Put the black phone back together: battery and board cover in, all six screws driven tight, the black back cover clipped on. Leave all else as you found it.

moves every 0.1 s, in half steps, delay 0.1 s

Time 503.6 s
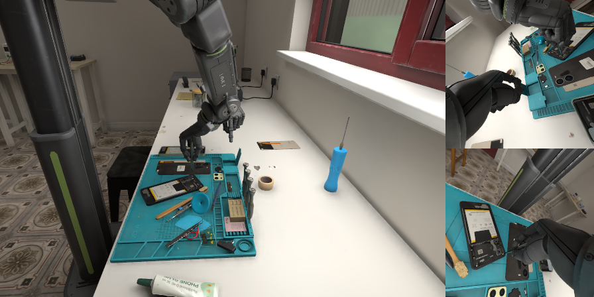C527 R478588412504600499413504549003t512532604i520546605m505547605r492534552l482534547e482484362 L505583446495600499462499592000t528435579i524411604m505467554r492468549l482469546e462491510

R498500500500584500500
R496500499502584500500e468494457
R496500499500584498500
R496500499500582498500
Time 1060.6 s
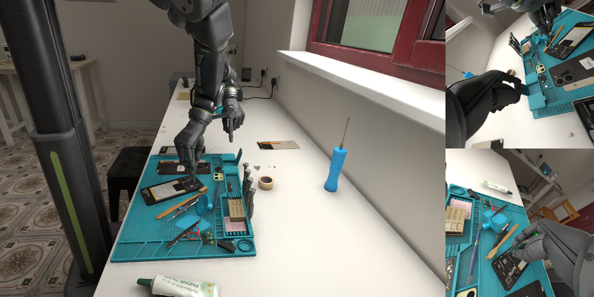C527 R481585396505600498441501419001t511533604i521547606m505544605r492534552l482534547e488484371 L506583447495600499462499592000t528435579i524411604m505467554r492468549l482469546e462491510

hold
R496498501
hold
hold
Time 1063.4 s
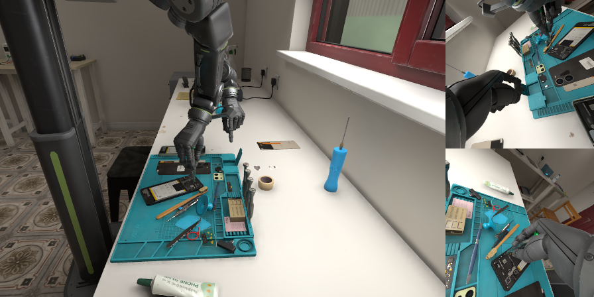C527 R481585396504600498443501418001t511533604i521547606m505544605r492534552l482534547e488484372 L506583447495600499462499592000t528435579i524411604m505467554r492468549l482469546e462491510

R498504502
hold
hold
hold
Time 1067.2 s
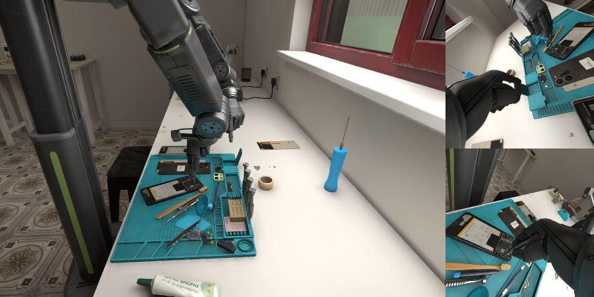C527 R482586396496600497475502597000t511533604i521547606m505544604r492534552l482534547e466480343 L505583447495600499462499592000t528435579i524411604m505467554r492468549l482469546e462491511

R498500502500558500500
R496500499500556500500
R496502501500554500500
R496502501500552498500
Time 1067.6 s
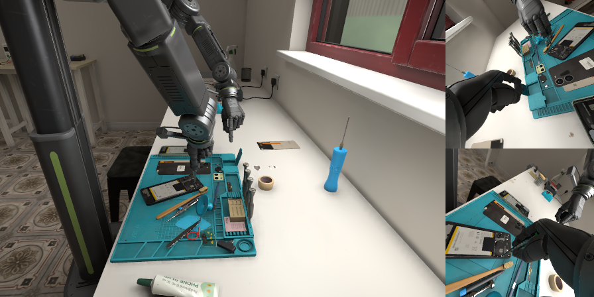C527 R482586396495600499508502600000t511533604i521547606m505544604r492534552l482534547e462479340 L505583447495600499462499592000t528435579i524411604m505467554r492468549l482469546e462491511

R496502501500550498500
R496500501500550498500
R496500501500550500500
R496500501500550500500
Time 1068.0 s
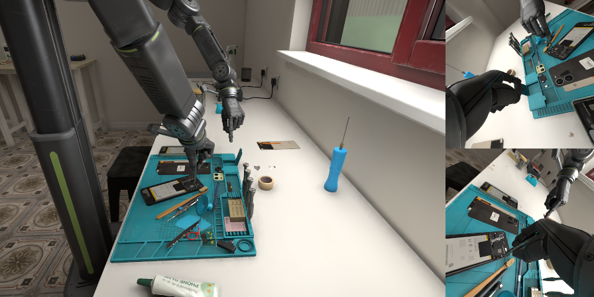C527 R482586395495600500535501593000t511533604i521547606m505544604r492534552l482534547e458479338 L505583447495600499462499592000t528435579i524411604m505467554r492468549l482469546e462491511

R496502501500552500500
R495502503500556500500
R494502501500560500500
R495500503500564498500
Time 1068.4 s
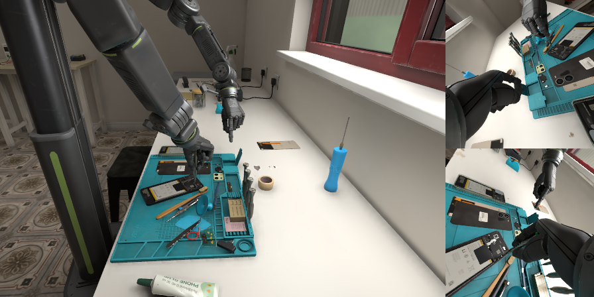C527 R482586395495600502561502579000t511533604i520547606m505544604r492534552l482534547e453481337 L505583447495600499462499592000t528435579i524411604m505467554r492468549l482469546e462491511

R496500501498562498500
R495500503498558498500
R495502503500546500500e491514505
R495502503500534500500
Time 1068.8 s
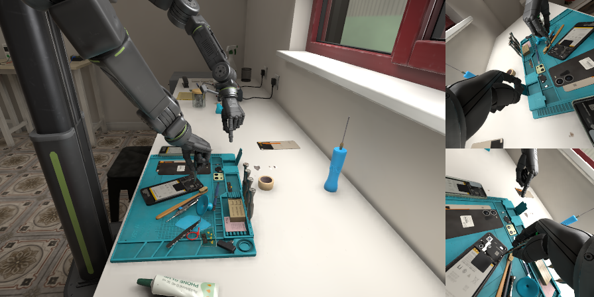C527 R482586395496600503584502554000t511533604i521547606m505544604r492534552l482534547e449484337 L505583447495600499462499592000t528435579i524411604m505467554r492468549l482469546e462491511

R495502503500520500500
hold
hold
hold
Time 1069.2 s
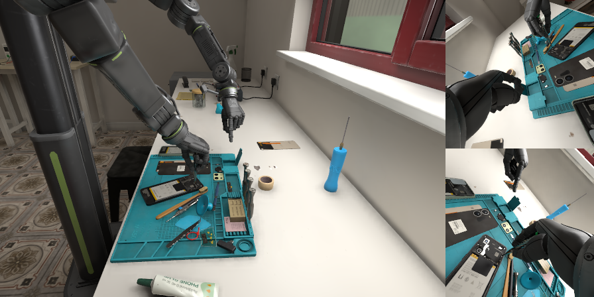C527 R482586395496600504590502543000t511533604i520547606m505544604r492534552l482534547e449484337 L505583447495600499462499592000t528435579i524411604m505467554r492468549l482469546e462491510

hold
hold
R495498503
R495494503
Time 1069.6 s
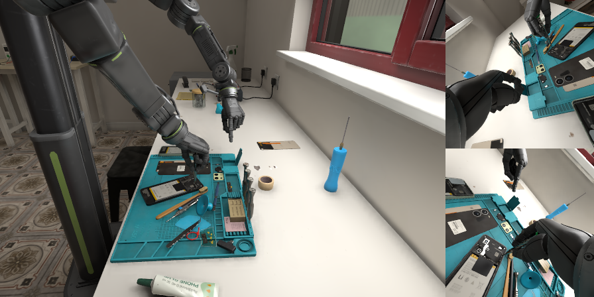C527 R482586395496600504590502543000t511533604i520547606m505544604r492534552l482534547e449484337 L505583447495600499462499592000t528435579i524411604m505467554r492468549l482469546e462491510

R495490503
R495488503500496500500
R495490503500482500500
R496492501500464500500
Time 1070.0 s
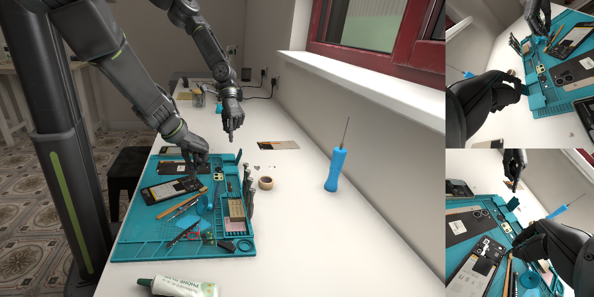C527 R482585395496600503590502544001t511533604i521547606m505544605r492534552l482534547e450483336 L505583446495600499462499592000t528435579i524411604m505467554r492468549l482469546e462491510

R498496502500448500500
R498498502500438500500
R500500502500430500500
R498498502500422500500
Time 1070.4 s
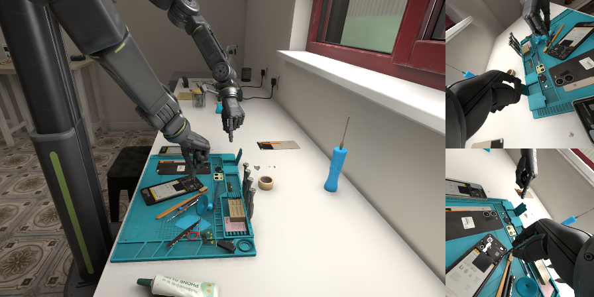C527 R482584395495600502574502567001t511533604i521547606m505544605r492534552l482534547e452480336 L505583447495600499462499592000t528435579i524411604m505467554r492468549l482469546e462491510

R500498502502412500500
R500498502502402500500
R500498502502392500500e566488531
R498498500500382500500
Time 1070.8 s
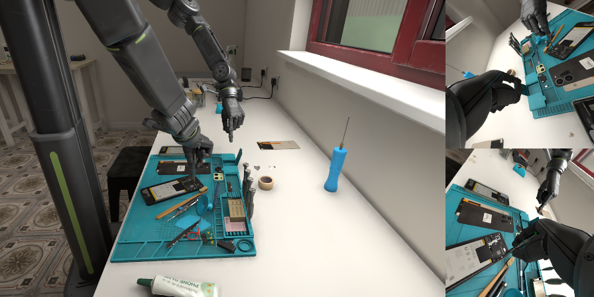C527 R482584396495600501534501594001t511533604i521547606m505544605r492534552l482534547e461478339 L505583447495600499462499592000t528435579i524411604m505467554r492468549l482469546e462491510

R496498497498372500500
R496500497498366500500
R498500500498360500500
R500500500498356500500
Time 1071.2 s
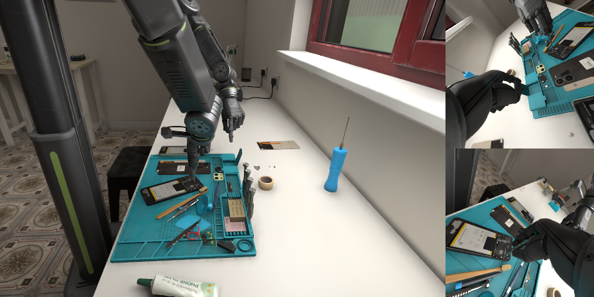C527 R481584396497600498465501594001t511533604i521547606m505544605r492534552l482534547e470479346 L506583447495600499462499592000t528435579i524411604m505467554r492468549l482469546e462491510

R500498502496356499500
R498498502496358499500
R500498502498362500500
R500498502498368500500
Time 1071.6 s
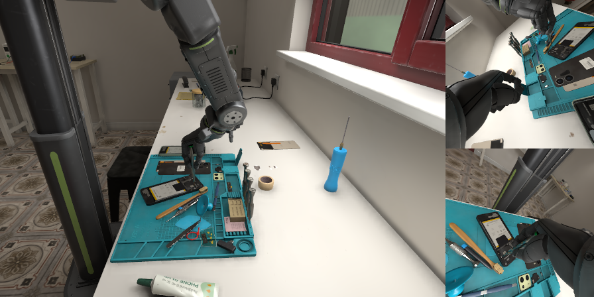C527 R481584396500600496409501541001t511533604i521547606m505544605r492534552l482534547e480481357 L506583447495600499462499592000t528435579i524411604m505467554r492468549l482469546e462491510

R500498502498376500500e546506570
R498500502498386500500
R497500504498396500500
R497500504498406500500
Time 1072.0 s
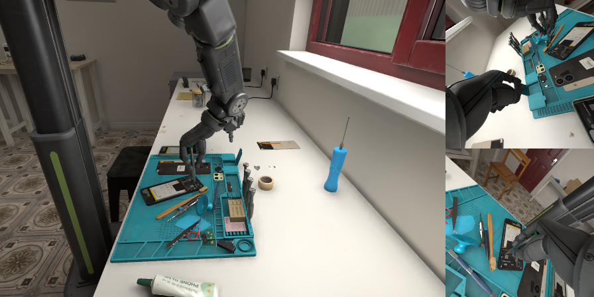C527 R481585395502600496403501474001t511533604i521547606m505544605r492534552l482534547e486482366 L506583447495600499462499592000t528435579i524411604m505467554r492468549l482469546e462491510

R497498504500416500500
R497498504500426500500
R496498501500434500500
R496500501500442498500
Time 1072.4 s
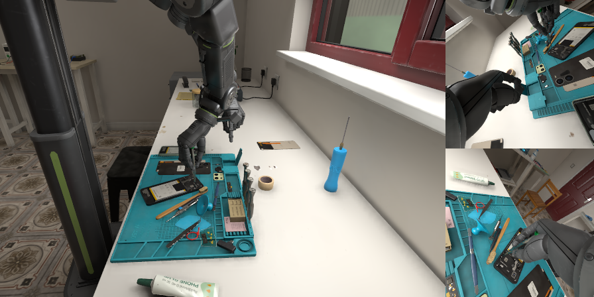C527 R482585396504600498425501434001t511533604i521547606m505544605r492534552l482534547e489482371 L506583447495600499462499592000t528435579i524411604m505467554r492468549l482469546e462491510

R498500502500460498500
hold
R498498502498492500500
hold
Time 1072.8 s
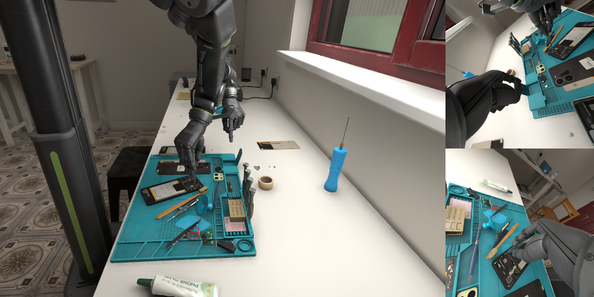C527 R482585396505600499441502419001t511533604i521547606m505544605r492534552l482534547e490482373 L506583447495600499462499592000t528435579i524411604m505467554r492468549l482469546e462491510

hold
R498498502
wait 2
R496500501
hold
R496504499
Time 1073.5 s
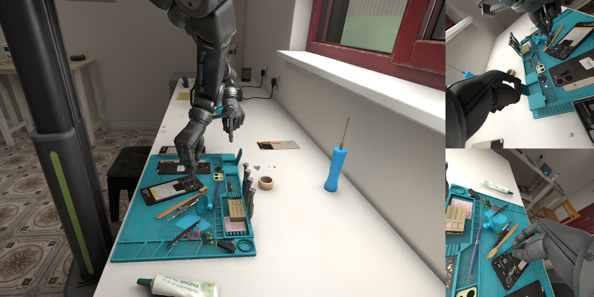C527 R481585396505600498442501419001t511533604i521547606m505544605r492534552l482534547e490482374 L506583447495600499462499592000t528435579i524411604m505467554r492468549l482469546e462491510

R496506499
hold
R498502502
hold
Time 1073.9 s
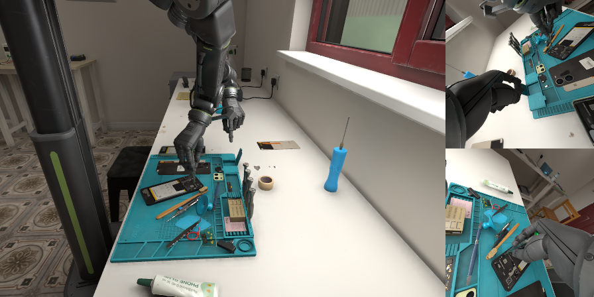C527 R481586395505600498442501419001t511533604i521547606m505544604r492534552l482534547e490483374 L506583447495600499462499592000t528435579i524411604m505467554r492468549l482469546e462491510

hold
hold
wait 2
R498500502
hold
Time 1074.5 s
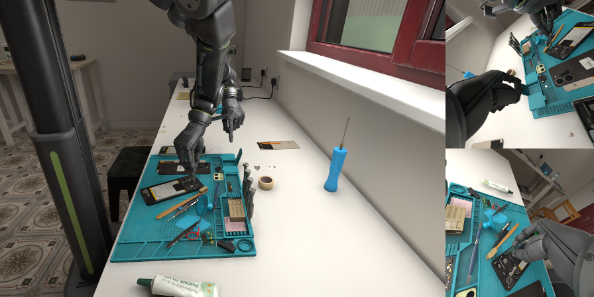C527 R481586396505600498442501419001t511533604i521547606m505544604r492534552l482534547e490483374 L505583447495600499462499592000t528435579i524411604m505467554r492468549l482469546e462491510

R498502502
hold
R498502502500506500500
R498502502500516500500
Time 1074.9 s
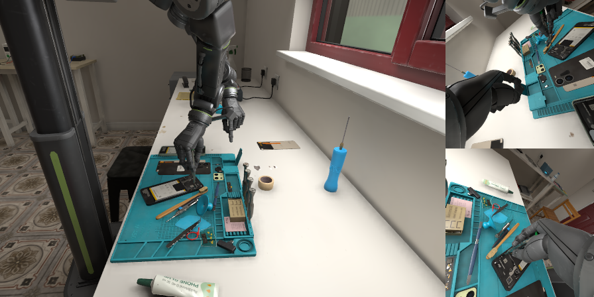C527 R481586396504600498441501419001t511533604i521547606m505544604r492534552l482534547e490483374 L505583447495600499462499592000t528435579i524411604m505467554r492468549l482469546e462491510

R498502502500530500500e499500496
R498502502500542500500
R500502502500558500500
R500502502500570500500
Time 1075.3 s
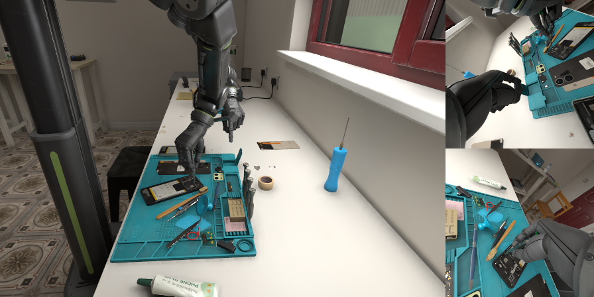C527 R481586396504600497426501432000t511533604i520547606m505544604r492534552l482534547e489483372 L505583447495600499462499592000t528435579i524411604m505467554r492468549l482469546e462491510

R500502502500582500500
R500502502500590498500
R500502502500594498500
R500502500500596498500
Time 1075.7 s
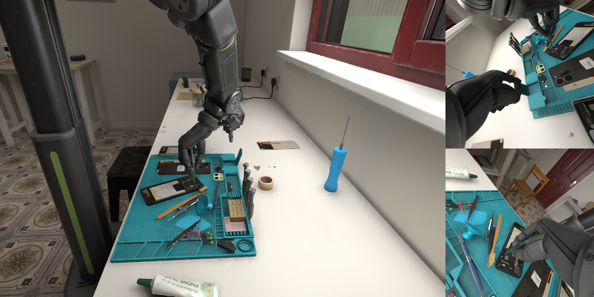C527 R481586396503600495404501473000t511533604i520547606m505544604r492534552l482534547e486483367 L505583447495600499462499592000t528435579i524411604m505467554r492468549l482469546e462491510

R500500500502594500500
R500500500502592500500
R500500500502588500500
R500502500500586500500
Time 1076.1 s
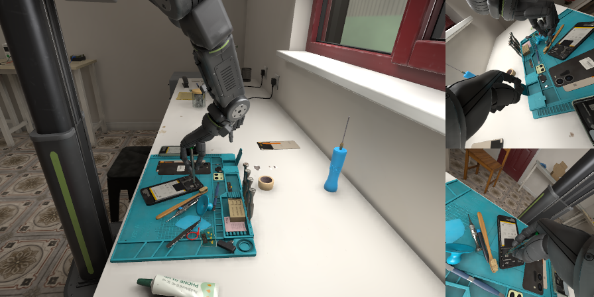C527 R481586396500600495403501523000t511533604i520547606m505544604r492534552l482534547e481483359 L505583447495600499462499592000t528435579i524411604m505467554r492468549l482469546e462491510

R500502500500584500500
R500502500500584500500
R500500500500582500500
R500500500500580498500e471490463
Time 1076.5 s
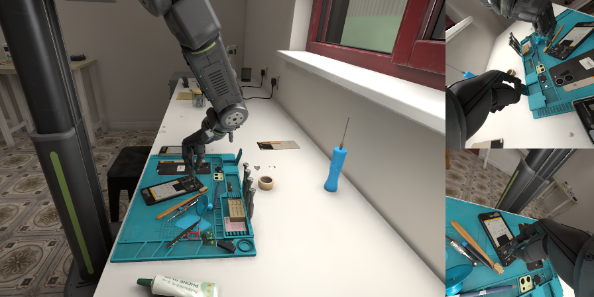C527 R482586396498600495423501564000t511533604i520547606m505544604r492534552l482534547e476482352 L505583447495600499462499592000t528435579i524411604m505467554r492468549l482469546e462491510

R500500500500578498500
R500500500500576498500
R500500498500574500500
R498500500500572500500
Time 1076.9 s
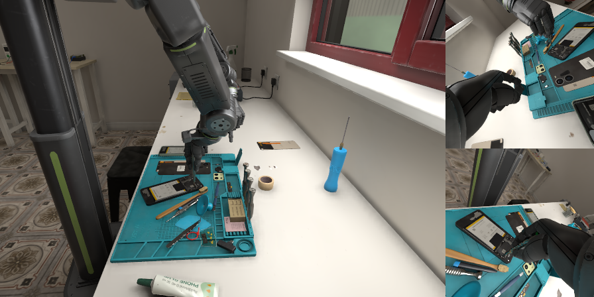C527 R482586396496600496456502590000t511533604i520547606m505544604r492534552l482534547e471480347 L505583447495600499462499592000t528435579i524411604m505467554r492468549l482469546e462491510

R498502500500570500500
R498502500500566500500
R498500500500562498500
R498500498500560498500
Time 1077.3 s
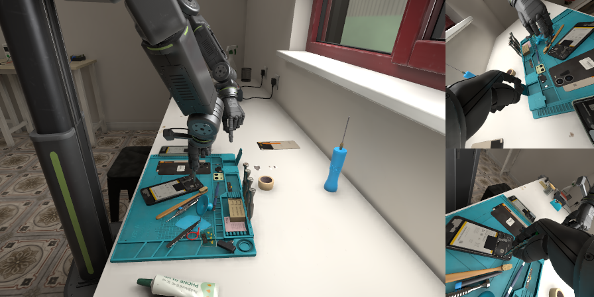C527 R482586396495600498491502600000t511533604i520547606m505544604r492534552l482534547e466479343 L505583447495600499462499592000t528435579i524411604m505467554r492468549l482469546e462491510

R498500500500558498500
R498502498500556500500
R498500500500552500500
R498500500500550500500
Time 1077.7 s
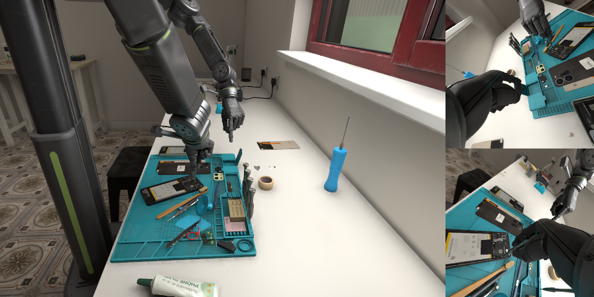C527 R482586396495600499522502598000t511533604i520547606m505544604r492534552l482534547e462479340 L505583447495600499462499592000t528435579i524411604m505467554r492468549l482469546e462491510

R498500500500550500500
R498502500500550500500
R498502500500552500500
R496502499500554498500
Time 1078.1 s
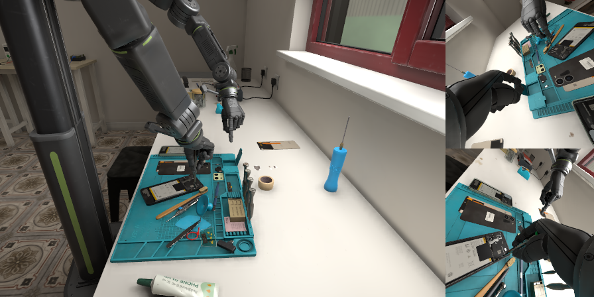C527 R482586396494600501547502588000t511533604i520547606m505544604r492534552l482534547e457480338 L505583447495600499462499592000t528435579i524411604m505467554r492468549l482469546e462491510

R496500499500560498500
R496500497500566498500
R498500500500572500500
R498502500500576500500
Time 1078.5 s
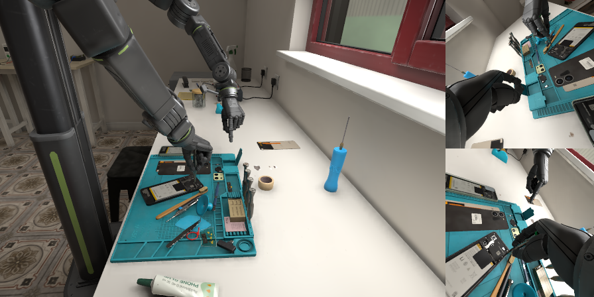C527 R482586396496600503574501567000t511533604i520547606m505544604r492534552l482534547e450483336 L505583447495600499462499592000t528435579i524411604m505467554r492468549l482469546e462491510

R498502500498576500500
R496502499498574500500e476528508
R496500499498568500500
R496500499500560498500
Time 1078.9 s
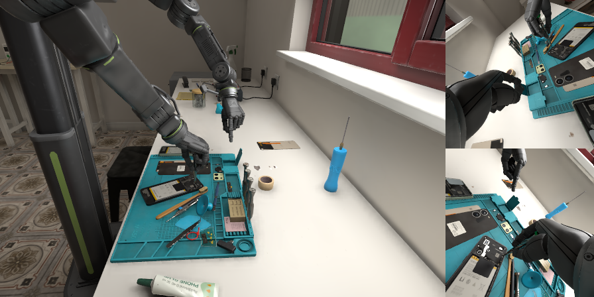C527 R482586396497600504595502532000t511533604i520547606m505544604r492534552l482534547e445487337 L505583447495600499462499592000t528435579i524411604m505467554r492468549l482469546e462491510

R496502499500548500500
R496502499500536500500
R496502499498522500500
hold
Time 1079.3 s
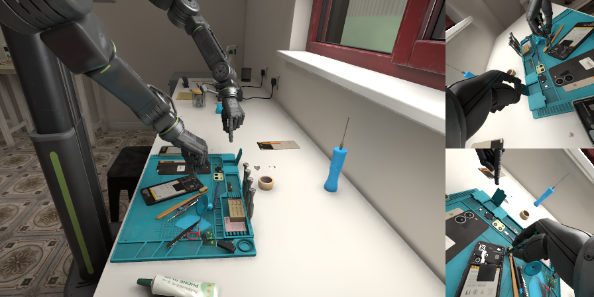C527 R482586396498600505599502510000t511533604i520547606m505544604r492534552l482534547e443490339 L505583447495600499462499592000t528435579i524411604m505467554r492468549l482469546e462491510

hold
hold
hold
hold
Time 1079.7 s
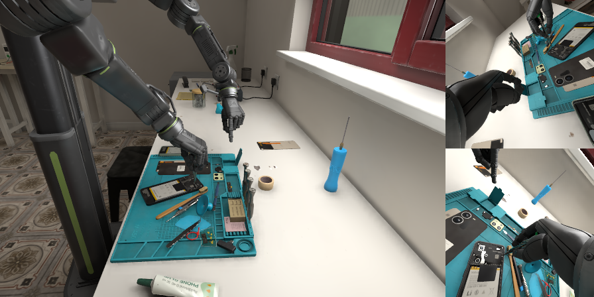C527 R482586395498600504600502508000t511533604i520547606m505544604r492534552l482534547e443490339 L505583447495600499462499592000t528435579i524411604m505467554r492468549l482469546e462491510

hold
R498498502
R500494502
R500488502
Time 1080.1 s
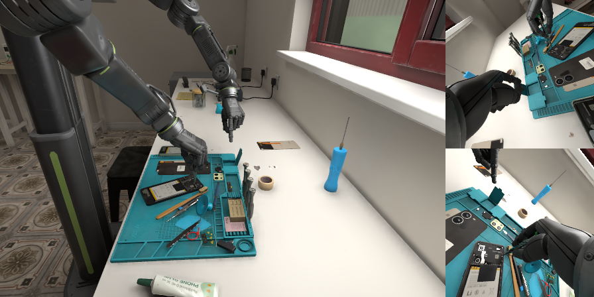C527 R482586395498600504600502508000t511533604i520547606m505544604r492534552l482534547e443490339 L505583447495600499462499592000t528435579i524411604m505467554r492468549l482469546e462491510

R500486502500498500500
R498488502500482500500
R496492499500464500500
R496496499500448498500
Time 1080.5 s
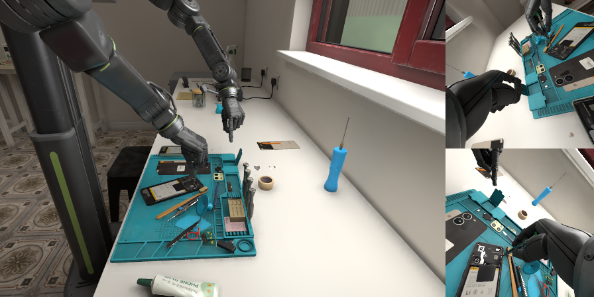C527 R482584396497600504599502516001t511533604i521547606m505544604r492534552l482534547e444488338 L505583447495600499462499592000t528435579i524411604m505467554r492468549l482469546e462491510

R498498500500438498500
R498500502502430500500
R498500502502424500500
R498498502500414500500
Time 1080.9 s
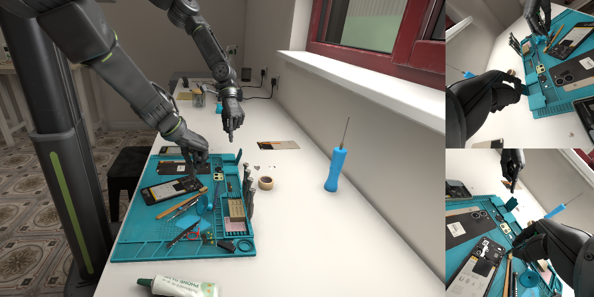C527 R482584396496600503586501550001t511533604i521547606m505544604r492534552l482534547e447484336 L505583447495600499462499592000t528435579i524411604m505467554r492468549l482469546e462491510

R498498502500404500500
R497498504500394500500
R500498502502386500500
R500496500502376500500e596470535
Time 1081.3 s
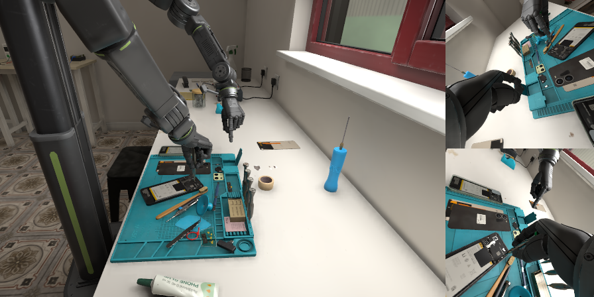C527 R481585396496600501546501589001t511533604i521547606m505544604r492534552l482534547e456479337 L505583447495600499462499592000t528435579i524411604m505467554r492468549l482469546e462491511

R500496498500368500500
R499498496498360502500
R499500496496356501500
R499500496496354501500
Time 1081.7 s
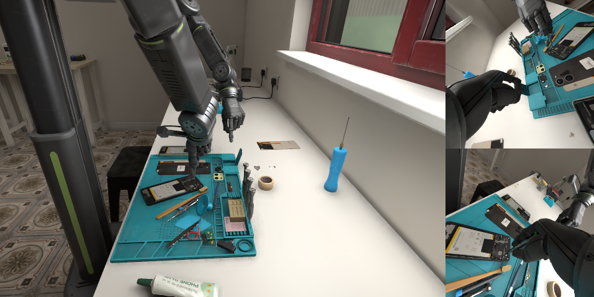C527 R481584396496600499473500596001t511533604i521547606m505544604r492534552l482534547e470477344 L506583447495600499462499592000t528435579i524411604m505467554r492468549l482469546e462491510

R498500498498352500500
R500498500498354500500
R500498502498358500500
R499498504498364502500
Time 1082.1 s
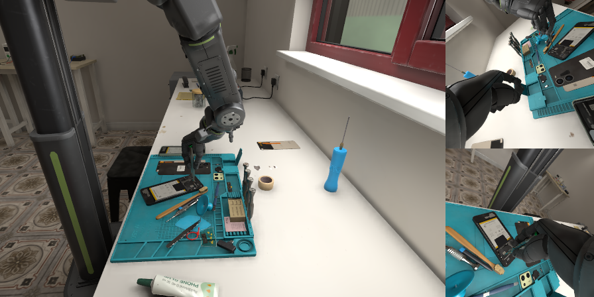C527 R481584396499600496412501548001t511533604i521547606m505544604r492534552l482534547e480479355 L506583447495600499462499592000t528435579i524411604m505467554r492468549l482469546e462491510

R500498502498370502500
R497498504498380500500e547504576
R497498504498388500500
R497500504498400498500
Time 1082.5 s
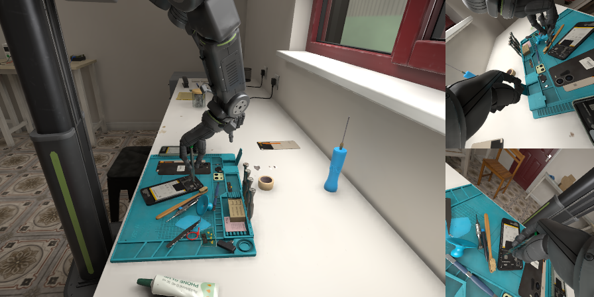C527 R481584395501600496402500481001t511533604i521547606m505544604r492534552l482534547e488480367 L506583447495600499462499592000t528435579i524411604m505467554r492468549l482469546e462491510

R497500504498408500500
R497500504500418500500
R497498504500426500500
R497498504500434500500
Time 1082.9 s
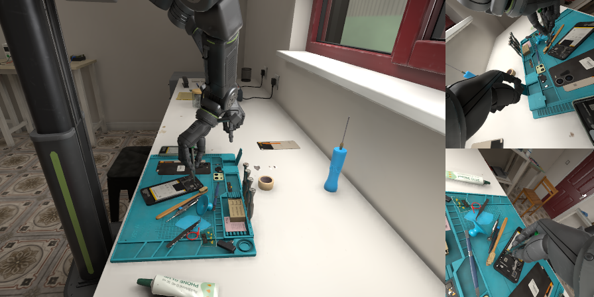C527 R481585396503600497422500437001t511533604i521547606m505544604r492534552l482534547e491480374 L506583447495600499462499592000t528435579i524411604m505467554r492468549l482469546e462491510

R498498502498442500500
R498498502498458500500
R498498502
hold
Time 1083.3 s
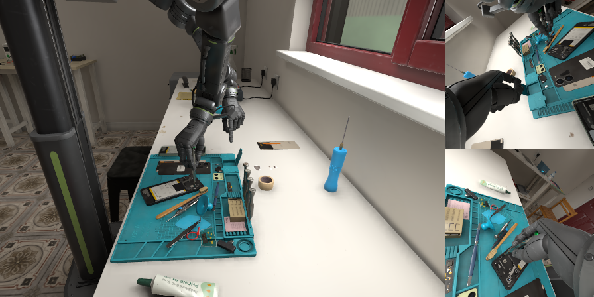C527 R481584396504600497441500419001t511533604i521547606m505544604r492534552l482534547e493480377 L506583447495600499462499592000t528435579i524411604m505467554r492468549l482469546e462491510

hold
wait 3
R498502502
R499504504
R499506504
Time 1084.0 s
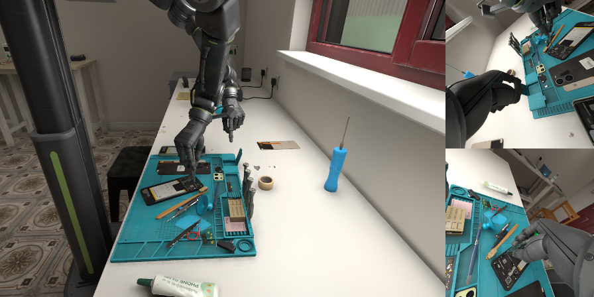C527 R481585396504600497442500418001t511533604i521547606m505544604r492534552l482534547e493480378 L506583447495600499462499592000t528435579i524411604m505467554r492468549l482469546e462491510

R498506502
R498504502
hold
hold
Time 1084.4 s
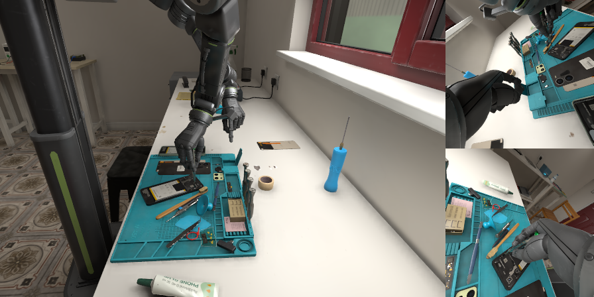C527 R481586396504600497442500419001t511533604i521547606m505544604r492534552l482534547e492481378 L506583447495600499462499592000t528435579i524411604m505467554r492468549l482469546e462491510

hold
hold
R498500500
hold
hold
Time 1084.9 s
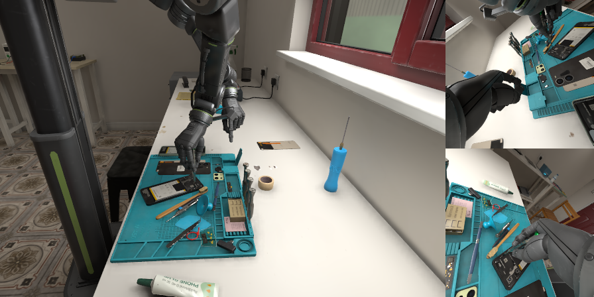C527 R482586396504600497442500419001t511533604i521547606m505544604r492534552l482534547e492481378 L506583447495600499462499592000t528435579i524411604m505467554r492468549l482469546e462491510

hold
R498500502
hold
hold
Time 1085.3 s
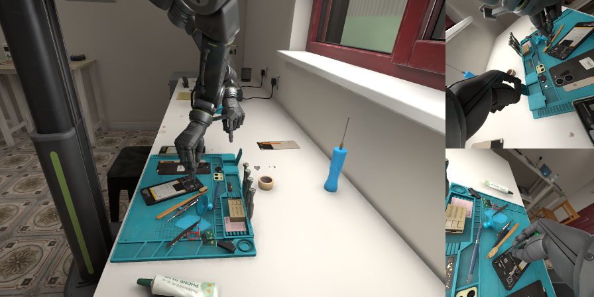C527 R482586396504600497442500419001t511533604i521547606m505544604r492534552l482534547e492481378 L505583447495600499462499592000t528435579i524411604m505467554r492468549l482469546e462491510

R498502502
hold
R498502500500504500500
R498502500500512500500
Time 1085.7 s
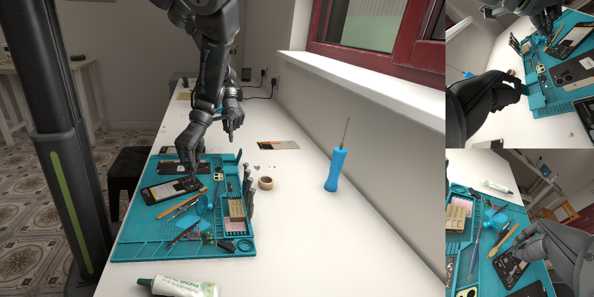C527 R482586396504600497442500419000t511533604i521547606m505544604r492534552l482534547e492481379 L505583447495600499462499592000t528435579i524411604m505467554r492468549l482469546e462491510

R498502500500522500500
R498502500500536498500
R498502500500550498500
R500502500500566500500
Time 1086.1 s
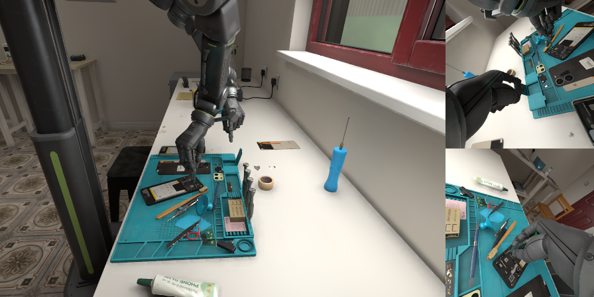C527 R482586396504600496429500430000t511533604i520547606m505544604r492534552l482534547e491481376 L505583447495600499462499592000t528435579i524411604m505467554r492468549l482469546e462491510

R500502500500578500500e487502470
R500502500500588500500
R500502500500594500500
R500502502502598500500
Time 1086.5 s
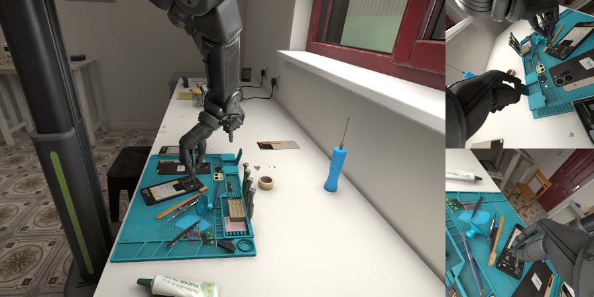C527 R482586396502600495405500467000t511533604i520547606m505544604r492534552l482534547e489482370 L505583447495600499462499592000t528435579i524411604m505467554r492468549l482469546e462491510

R500502500502600500500
R500502500500600500500
R500500498500600500500
R500500498500598500500
